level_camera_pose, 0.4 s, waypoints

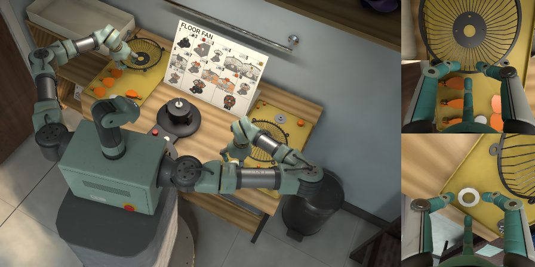R 207 1338 736, 0 100 0, 96 0 -29, 59, tips 0 -37 147, 32 19 147, -32 19 146. L -275 1316 1240, 17 93 31, 98 -18 -1, 34, tips 0 25 147, 22 -12 147, -22 -12 147. Base. Camera 2167, 4 84 54, 100 -5 0
R552835434500600500596500471059t500500500i500500500m500500500 L431829560517593531598482499034t500500500i500500500m500500500 B500500500

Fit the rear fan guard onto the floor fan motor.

L432838560517593531598482499035
